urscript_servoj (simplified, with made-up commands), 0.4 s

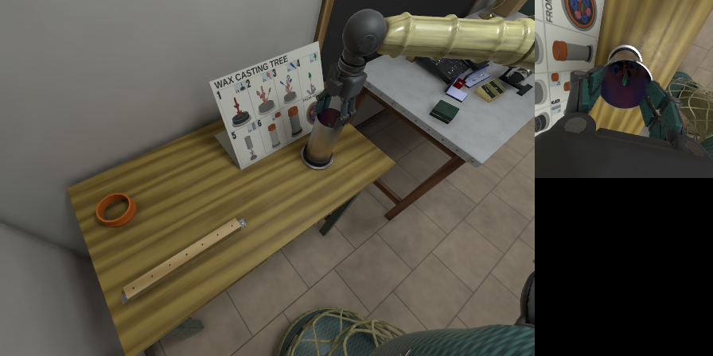R joints 128 66 59 113 105 88 -40, 647 -383 214, 1 0 -100, -99 13 -1, 70. Torso joints 589. Base. Camera 414 147 707, 35 -40 -85, -69 -72 6
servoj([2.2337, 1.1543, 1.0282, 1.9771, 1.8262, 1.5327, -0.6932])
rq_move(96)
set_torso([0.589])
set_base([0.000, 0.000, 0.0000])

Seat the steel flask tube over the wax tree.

servoj([2.2232, 1.1563, 1.0207, 1.9782, 1.8270, 1.5190, -0.6955])
rq_move(86)
set_torso([0.587])
